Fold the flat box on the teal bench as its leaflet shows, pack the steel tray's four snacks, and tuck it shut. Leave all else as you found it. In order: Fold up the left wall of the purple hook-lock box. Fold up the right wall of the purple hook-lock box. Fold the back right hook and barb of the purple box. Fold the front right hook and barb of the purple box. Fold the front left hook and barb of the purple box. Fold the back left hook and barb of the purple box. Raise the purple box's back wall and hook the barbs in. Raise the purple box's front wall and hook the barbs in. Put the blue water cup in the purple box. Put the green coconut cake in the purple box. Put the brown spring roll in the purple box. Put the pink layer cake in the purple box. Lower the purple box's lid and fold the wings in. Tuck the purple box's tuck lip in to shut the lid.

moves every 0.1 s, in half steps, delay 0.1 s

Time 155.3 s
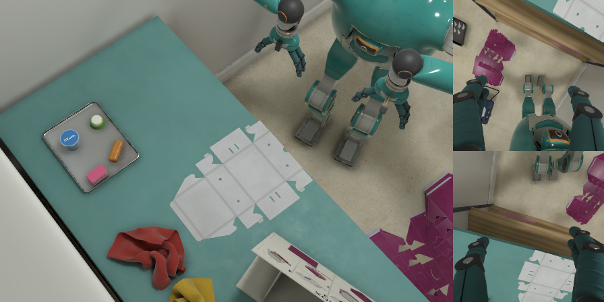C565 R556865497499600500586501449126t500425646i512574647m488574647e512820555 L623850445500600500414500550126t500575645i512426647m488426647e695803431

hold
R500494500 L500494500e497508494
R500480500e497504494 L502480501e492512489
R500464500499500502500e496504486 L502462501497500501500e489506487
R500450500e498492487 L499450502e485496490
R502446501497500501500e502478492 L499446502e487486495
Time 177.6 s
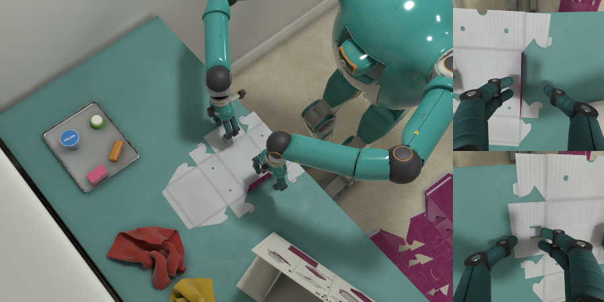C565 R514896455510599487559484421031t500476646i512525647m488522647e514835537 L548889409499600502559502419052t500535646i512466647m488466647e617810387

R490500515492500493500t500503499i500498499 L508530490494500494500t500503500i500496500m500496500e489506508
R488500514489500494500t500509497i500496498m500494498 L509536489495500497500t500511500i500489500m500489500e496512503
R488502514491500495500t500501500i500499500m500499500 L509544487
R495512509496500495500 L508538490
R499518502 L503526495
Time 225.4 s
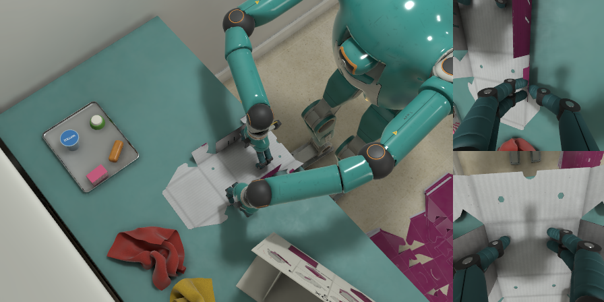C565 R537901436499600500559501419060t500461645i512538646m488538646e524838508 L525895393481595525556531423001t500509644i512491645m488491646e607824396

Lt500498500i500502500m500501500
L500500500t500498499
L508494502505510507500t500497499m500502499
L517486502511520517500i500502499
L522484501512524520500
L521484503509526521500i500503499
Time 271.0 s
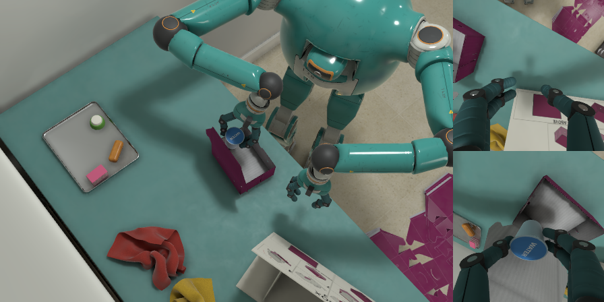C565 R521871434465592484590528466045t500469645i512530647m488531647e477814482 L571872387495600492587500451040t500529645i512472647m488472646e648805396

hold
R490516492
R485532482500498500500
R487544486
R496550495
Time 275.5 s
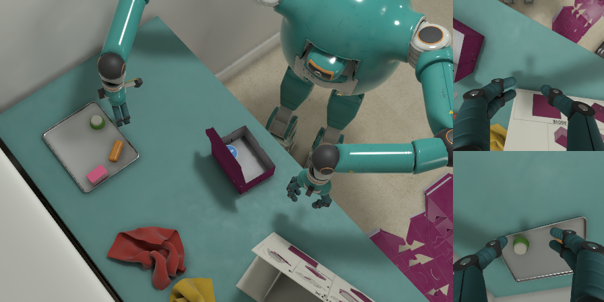C565 R430883463492600500541503409069t500457645i512543646m488542647e464810530 L571872387495600492587500451040t500529645i512472647m488472646e648805397

R438512500496516498500
R473504499500506500500
R494500499
R498500499
hold
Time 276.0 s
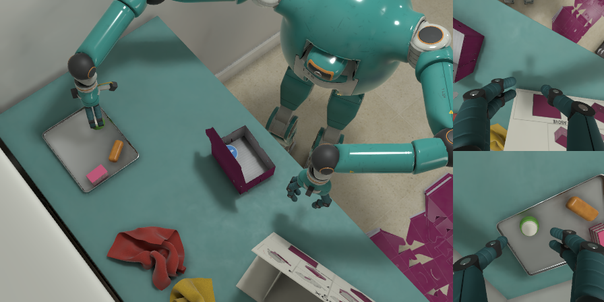C565 R416886463495600499529500404069t500457645i512543646m488542647e464816522 L571872387495600492587500451040t500529645i512472647m488472646e648805397

hold
hold
R500524500
R501548498
R501552498500502500500e500516491
R501540498
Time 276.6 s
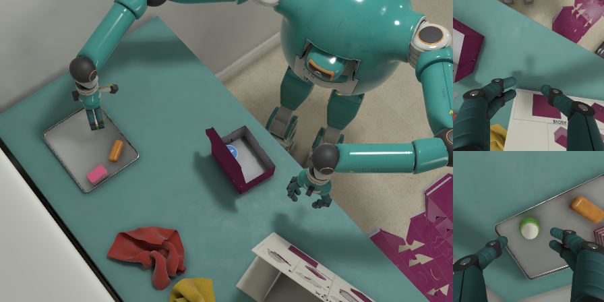C565 R415891463495600499529501404069t500457645i512543646m488542647e464818521 L571872387495600492587500451040t500529645i512472647m488472646e648805397

R500532500
R499532502
R500520500
hold
R500500500
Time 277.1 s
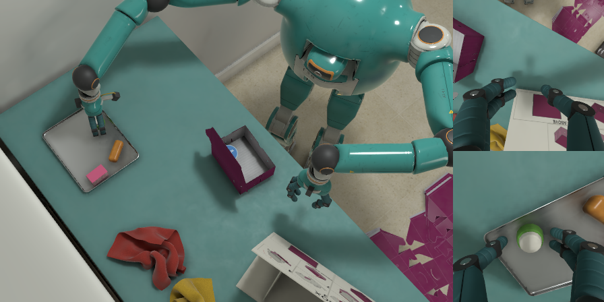C565 R415899463495600499528500404069t500457645i512543646m488542647e464821520 L571872387495600492587500451040t500529645i512472647m488472646e648805397

Rt500503500i500497500m500497500
Rt500504500
Rt500502500
Rt500503500i500497501m500497500
Rt500504500i500496500m500496500
Rt500505500i500495500m500495500
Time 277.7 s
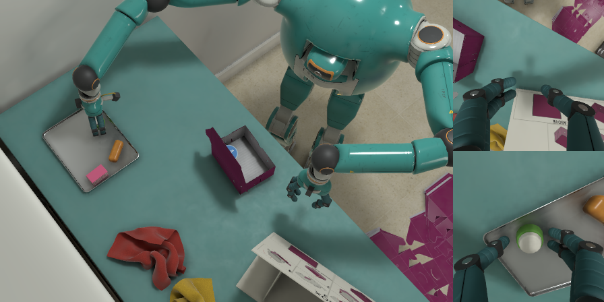C565 R415899463495600499528500404061t500461645i512539647m488539647e464821520 L571872387495600492587500451040t500529645i512472647m488472646e648805397

Rt500505500i500495500m500495500
R499500502t500505500i500495500m500495500
Rt500505500i500495500m500495500
Rt500505500i500495500m500495500
Rt500505500i500495500m500495500
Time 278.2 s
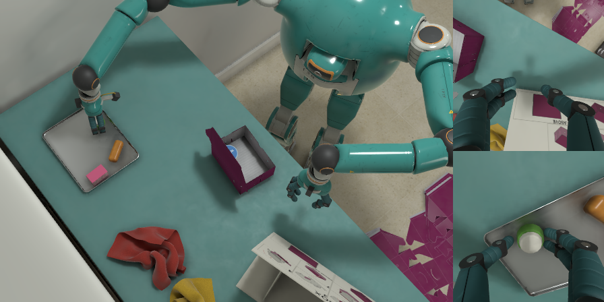C565 R415899463495600499528500404047t500468646i512532646m488532647e464821520 L571872387495600492587500451040t500529645i512472647m488472646e648805397

Rt500505500i500495500m500495500
Rt500505500i500495500m500494500
Rt500500499i500501500m500498500
Rt500503499i500498499m500497499
Rt500507498i500495499m500495498
R500498500
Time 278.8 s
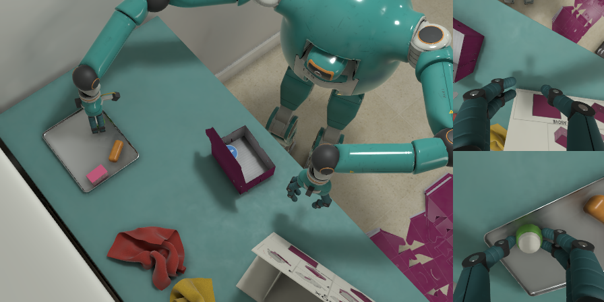C565 R415899463495600499528500404039t500471645i512529647m488527647e464821520 L571872387495600492587500451040t500529645i512472647m488472646e648805397

R500488500m500496499
R500474500
R500450500t500506499m500496499
R500436500
R500450500
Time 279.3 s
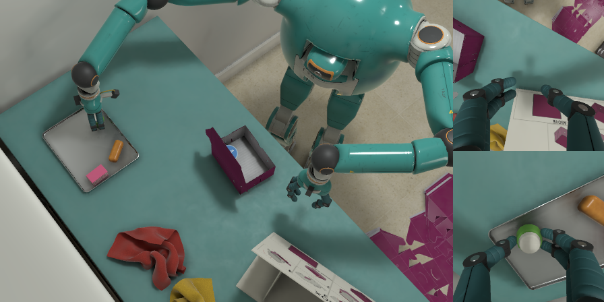C565 R415894463495600499528500404036t500474645i512527646m488526646e464819521 L571872387495600492587500451040t500529645i512472647m488472646e648805397

R501478498
R500494500i500495499m500495499
hold
hold
hold
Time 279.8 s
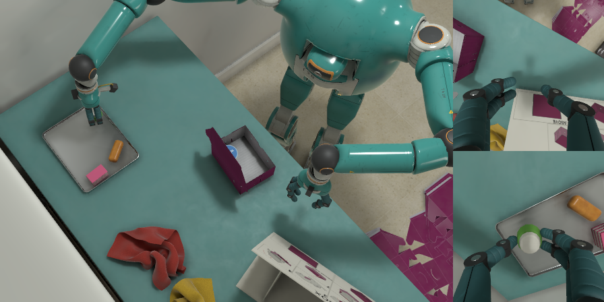C565 R415887463495600499528500404035t500474645i512526646m488526646e464816522 L571872387495600492587500451040t500529645i512472647m488472646e648805397

R544494504502500501500
R588488510506502501500
R607484513508504502500
R605484512510504503500t500507498m500495499
R606486510511504501500t500508498i500495499m500494499e504472523
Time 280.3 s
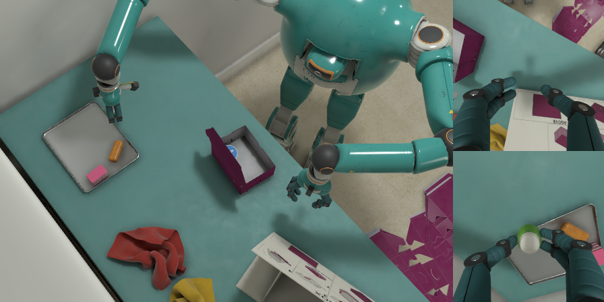C565 R433884465493600503526505404034t500474645i512526646m488525646e464811530 L571872387495600492587500451040t500529645i512472647m488472646e648805397

R604486509509504500500t500508498i500494499m500493499
R605486512509504500500
R606486510509504500500t500508498
R605484508509504500500i500494499
R605484505509504500500
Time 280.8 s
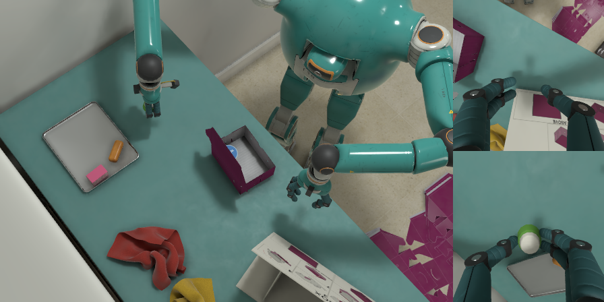C565 R461881467491599511523513403032t500476645i512525646m488525647e465806534 L571872387495600492587500451040t500529645i512472647m488472646e648805397

R603486504509504500500
R605488501509504500500
R603488495511504501500e499508444
R603488488511504501500
R602488476509506500500t500508498i500494498m500492498
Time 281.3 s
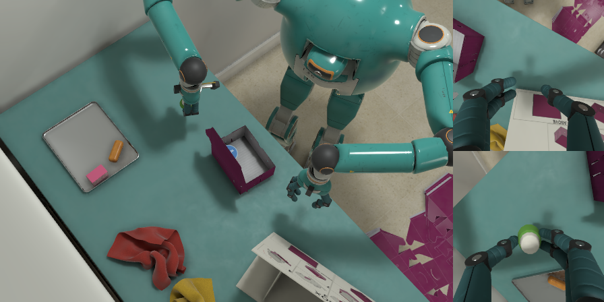C565 R489877467490598519519520404031t500476645i512525646m488524647e464808525 L571871387495600492587500451040t500529645i512472647m488472646e647805397

R600494468510506499500
R595492456509504500500
R589494446509504500500
R584496434509504500500e545516385
R578498429509504500500e554498390
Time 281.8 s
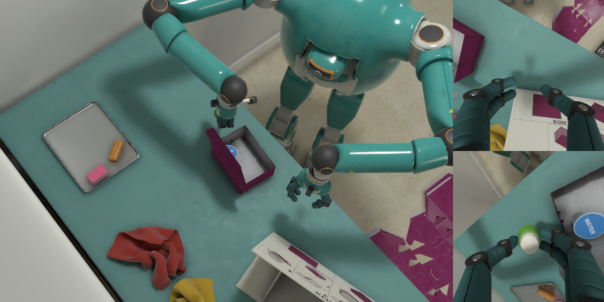C565 R514875455490596527514529405031t500476645i512524646m488524647e469814498 L571872387495600492587500451040t500529645i512472647m488472646e647804397

R572496428507504499500e561488401
R563494432506502501500e561492417
R540498456504502500500e541498450
R517502482e515502481
hold
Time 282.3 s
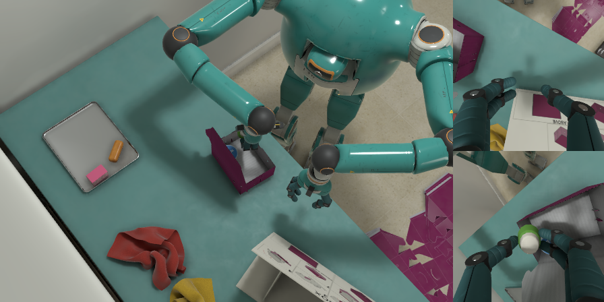C565 R530874439490594534512535407031t500476645i512524646m488524647e484813474 L571872387495600492587500451040t500529645i512472647m488472646e648805397

R500500500
hold
hold
hold
hold
R500520500
